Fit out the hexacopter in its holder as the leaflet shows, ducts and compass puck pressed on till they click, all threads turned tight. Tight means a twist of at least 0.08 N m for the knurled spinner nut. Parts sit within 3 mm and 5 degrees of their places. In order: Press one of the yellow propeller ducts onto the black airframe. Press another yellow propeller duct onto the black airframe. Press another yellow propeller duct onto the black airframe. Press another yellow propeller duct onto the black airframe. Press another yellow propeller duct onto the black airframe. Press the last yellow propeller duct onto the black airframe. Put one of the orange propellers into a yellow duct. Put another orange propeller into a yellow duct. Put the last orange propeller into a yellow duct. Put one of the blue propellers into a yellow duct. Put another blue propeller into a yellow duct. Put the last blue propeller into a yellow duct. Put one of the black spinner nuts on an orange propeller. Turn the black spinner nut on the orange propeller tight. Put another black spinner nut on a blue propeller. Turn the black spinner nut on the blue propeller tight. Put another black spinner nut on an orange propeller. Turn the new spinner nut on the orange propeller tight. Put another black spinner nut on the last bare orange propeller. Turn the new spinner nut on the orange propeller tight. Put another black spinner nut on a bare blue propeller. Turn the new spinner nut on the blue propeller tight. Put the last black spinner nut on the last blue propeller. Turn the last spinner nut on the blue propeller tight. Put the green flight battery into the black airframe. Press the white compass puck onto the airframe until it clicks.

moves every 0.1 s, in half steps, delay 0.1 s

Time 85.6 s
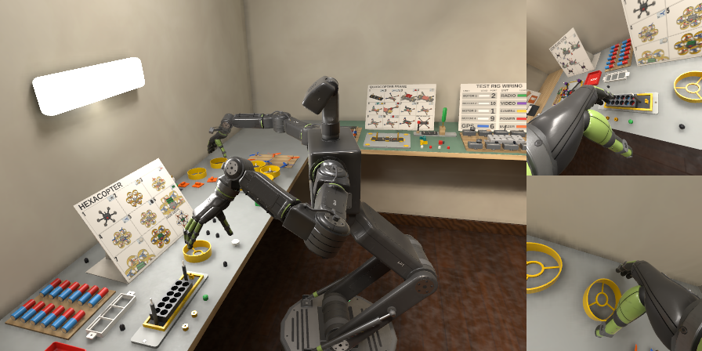C523 R425671746500600500427500569096t515483621i521611621m504612622r488612619l472607600e515620704 L451640487500600501596500528096t515512623i521394624m504394625r487393622l472396602e530620447

hold
hold
R504496499
hold
hold
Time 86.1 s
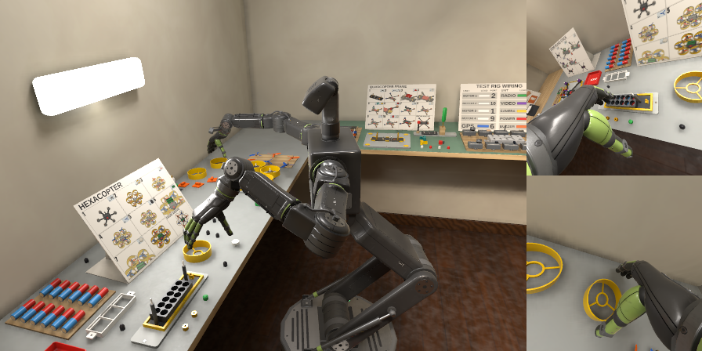C523 R425671746500600500427500569096t515483621i521611621m504612622r488612619l472607600e515620704 L451641487500600501596500528096t515512623i521394624m504394625r487393622l472396602e530620447

hold
R504510509
R505524515
R504538511498500500500
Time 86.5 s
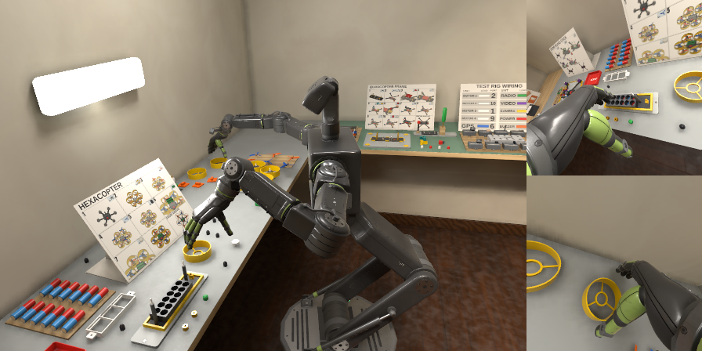C523 R426673748500600500427500569096t515483621i521611621m504612622r488612619l472607600e515622704 L451641487500600501596500528096t515512623i521394624m504394625r487393622l472396602e530620447

R502546502
R502542500
R500530500
R502514498e500502500
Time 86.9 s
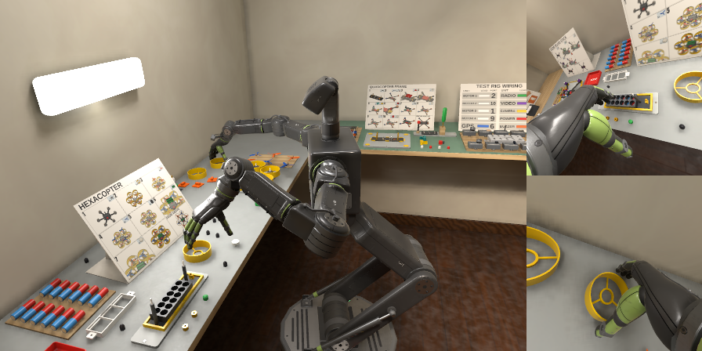C523 R426682749500600500427501569096t515483621i521611621m504612622r488612619l472607600e514625703 L451641487500600501596500528096t515512623i521394624m504394625r487393622l472396602e530620447

R502502498e500496500
Re500496500
hold
hold
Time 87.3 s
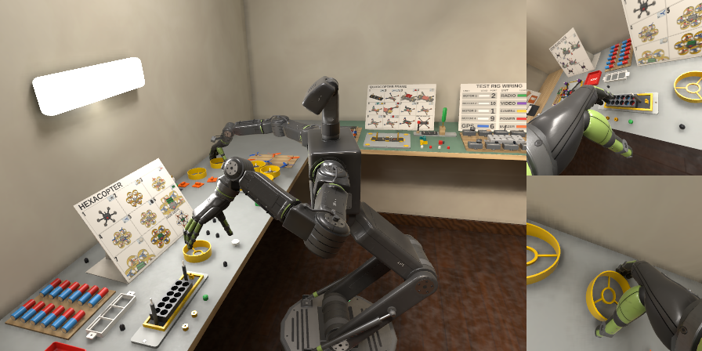C523 R426683749500600500427500569096t515483621i521611621m504612622r488612619l472607600e513625703 L451641487500600501596500528096t515512623i521394624m504394625r487393622l472396602e530620447

Rt500503502i500497502m500495503r500494502l500494504
Rt500505503
Rt500506502i500496502m500495502r500495502
Rt500506502i500495502m500494501r500497501l500496502
Rr500494500l500496502
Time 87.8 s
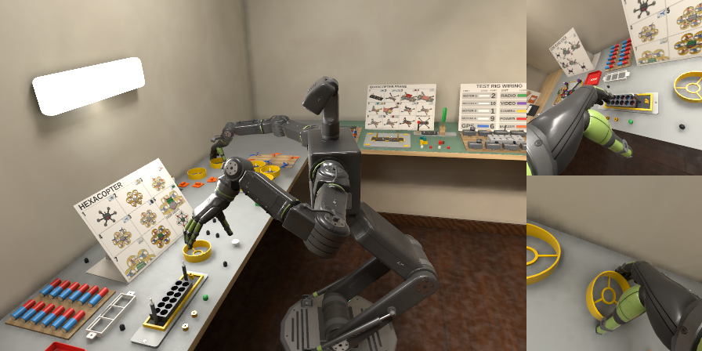C523 R426683748500600500427500569096t515488623i521608623m504607625r488606621l472601604e513625703 L451640487500600501596500528096t515512623i521394624m504394625r487393622l472396602e530620447

Rm500495500r500495500
Rt500497499i500503499m500495500r500495500
Rt500502501i500501500m500499500r500499500l500502499
Rt500515503i500495501m500498500
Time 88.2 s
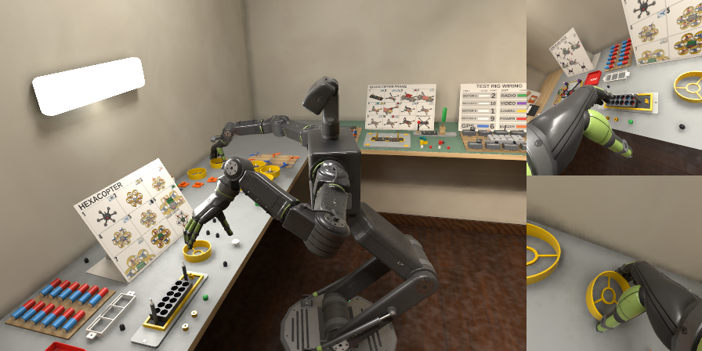C523 R426683748500600500427500569096t515489623i521605624m504602625r488600621l472598606e513625703 L451640487500600501596500528096t515512623i521394624m504394625r487393622l472396602e530620447

Rt501528504i500487503m500496500
Rt501530504i500487503m500492501
Rt501529504i500486504m501487501r500499500
Ri499483505m501486501r500498500l500499501
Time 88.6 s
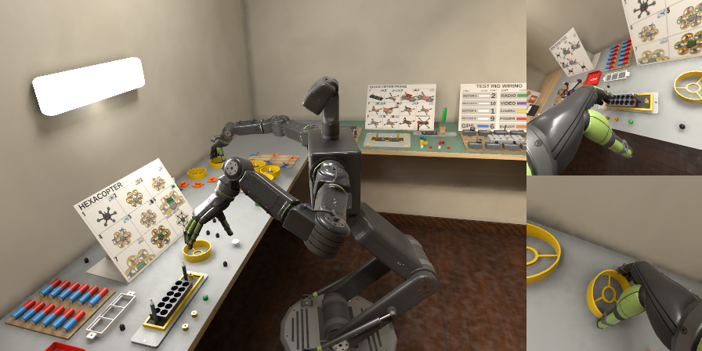C523 R426683748500600500427501569095t515495625i521605624m504604625r488600621l472600605e513625703 L451640487500600501596500528096t515512623i521394624m504394625r487393622l472396602e530621447

Rt500525503
Rt500526503
R502498498t500528503i499483504m500489500
R502478498
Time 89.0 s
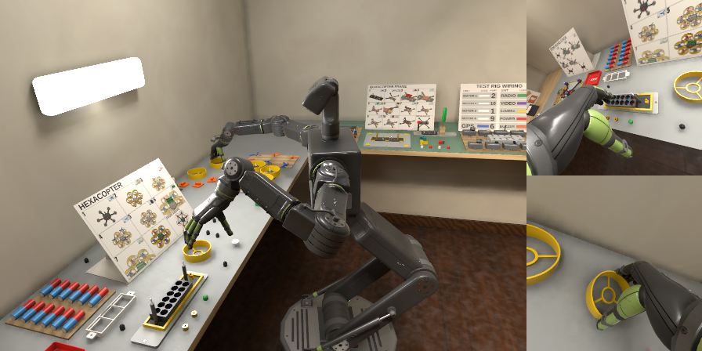C523 R425683748500600500427500569096t515492624i521605624m504601626r488598621l473597606e513625703 L451641487500600501596500528096t515512623i521394624m504394625r487393622l472396602e530621447

R502454498
R505428493
R510414479500502500500t502530503i499486503m501492500
R520418459
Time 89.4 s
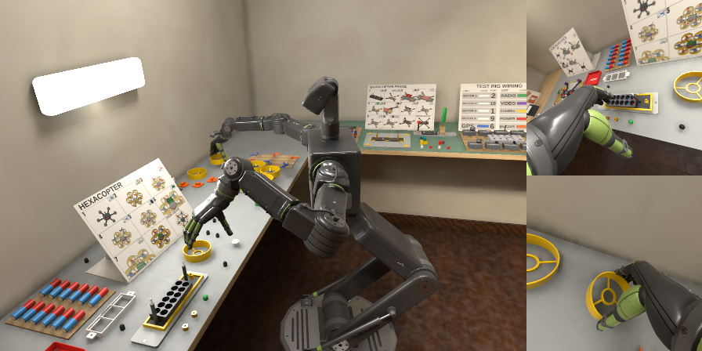C523 R426674748500600500427500569096t514491624i521604625m503600626r488598621l473597606e515621704 L451641487500600501596500528096t515512623i521394624m504394625r487393622l472396602e530621447

R528432440500502500500
R533452423500504500500
R537472411498504500500e544488516
R538488405498504500500
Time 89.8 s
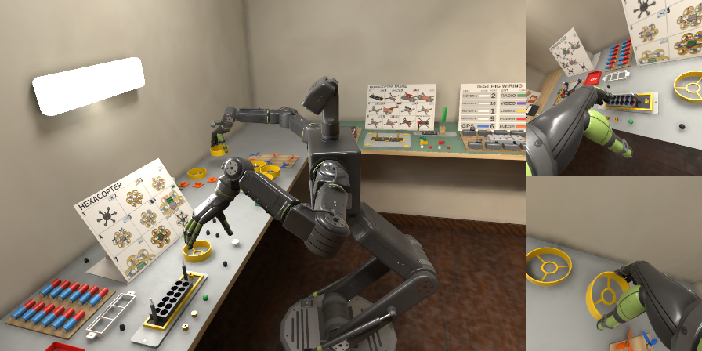C523 R431660736500600500429500570095t515492624i521604625m503600626r488598621l473597606e524617708 L451640487500600501596500528096t515512623i521394624m504394625r487393622l472396602e530620447

R538496405
R538500405498502498500
R540500408498504498500
R538500405
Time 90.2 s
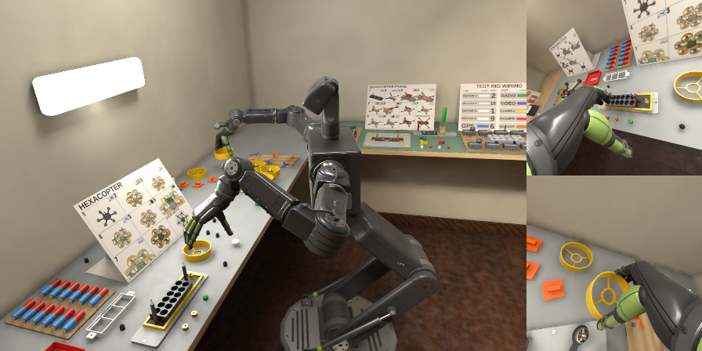C523 R439658715500600500431500572095t515492624i521604625m503600626r488598621l473597606e532617710 L451640487500600501596500528096t515512623i521394624m504394625r487393622l472396602e530620447

R538500405498504500500
R538502405e494490497
R538502405498502498500
R538500405498504498500
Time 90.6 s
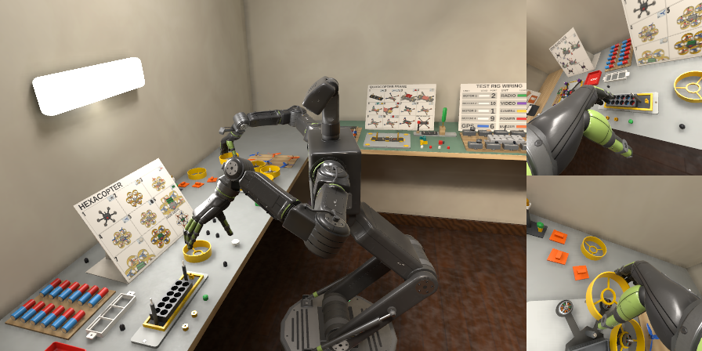C523 R448658692499600500433500574095t515492624i521604625m503600626r488598621l473597606e532616710 L451641487500600501596500528096t515512623i521394624m504394625r487393622l472396602e530621447

R538500407
R538502407498502498500
R538504407498504498500
R534514417
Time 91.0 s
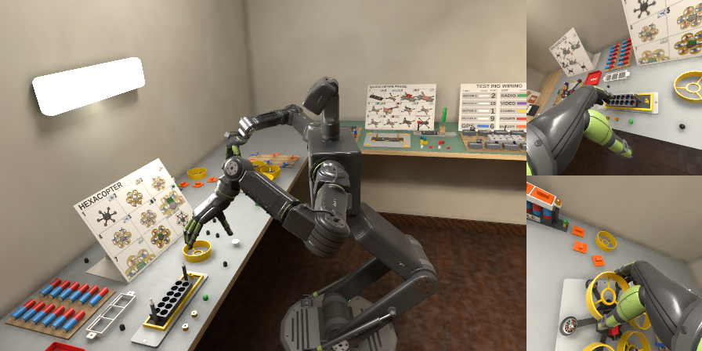C523 R455658674500600500435500576095t515492624i521604625m503600626r488598621l473597606e528614709 L451640487500600501596500528096t515512623i521394624m504394625r487393622l472396602e530621447

R529526430498502498500e459488482
R518536457
R507536483i498486503m502491500
R503524496
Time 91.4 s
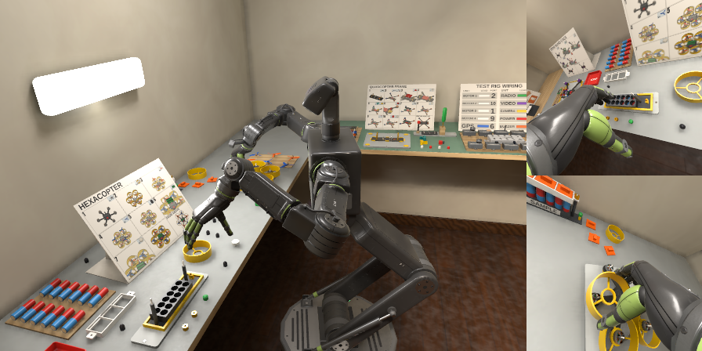C523 R461663659500600499437501577095t515492624i521604625m503600626r488598621l473597606e519612705 L451641486500600501596500528096t515512623i521394624m504394625r487393622l472396602e530620447

hold
hold
hold
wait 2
R500498502
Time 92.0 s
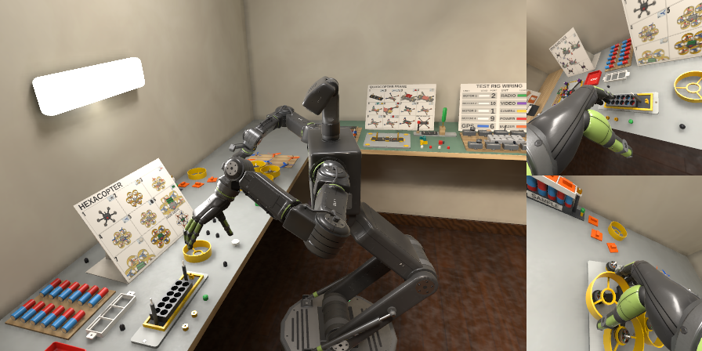C523 R461666659501600499436501577095t515492624i521604625m504600626r488598621l473597606e518614705 L451641486500600501596500528096t515512623i521394624m504394625r487393622l472396602e530621447

hold
hold
hold
R498514500501500506500
R494526497500500512500
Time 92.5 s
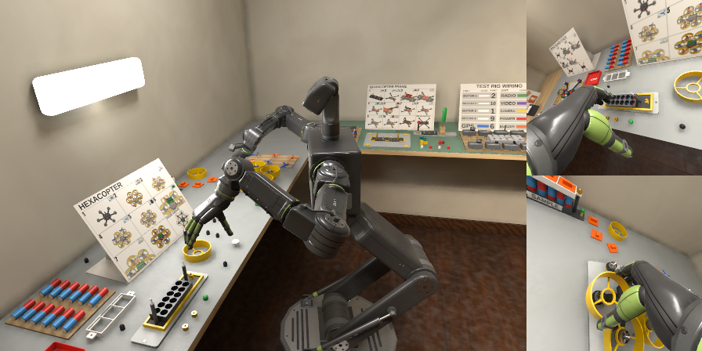C523 R461667659500600499436501577095t515492624i521604625m504600626r488598621l473597606e518614705 L451641486500600501596500528096t515512623i521394624m504394625r487393622l472396602e530620447

R496524497
R500518500499500504500
R500516500
R502514500
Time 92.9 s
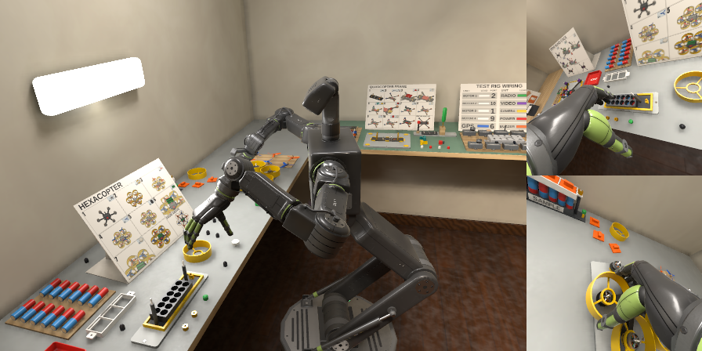C523 R460671659495600499436498577095t515492624i521604625m504600626r488598621l473597606e518616705 L451641487500600501596500528096t515512623i521394624m504394625r487393622l472396602e530621447

R502508500
hold
hold
hold
